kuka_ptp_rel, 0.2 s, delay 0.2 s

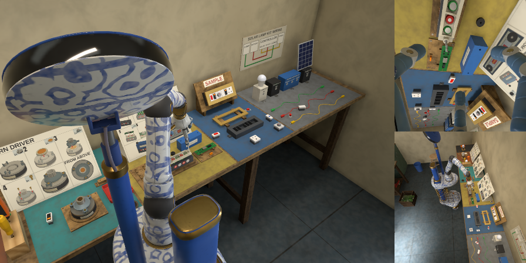R joints 37 17 -6 107 2 39 -30, 426 -332 205, 21 -20 -96, 95 -21 25, 97, tips 0 -60 147, 47 27 147, -47 27 147. Torso joints 531. Base. Camera -565 278 1138, 64 -45 -62, -58 -82 0

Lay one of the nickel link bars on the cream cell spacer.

PTP_REL {A1 -1.09, A2 -0.54, A3 -2.87, A4 1.34, A5 3.03, A6 -5.02, A7 11.29}
GRIP(65.7)
SET_thumb({thumb_x 0.0, thumb_y 4.9, thumb_z 0.0})
SET_index({index_x -6.0, index_y -3.6, index_z -7.8})
SET_middle({middle_x 5.9, middle_y -3.5, middle_z -8.4})
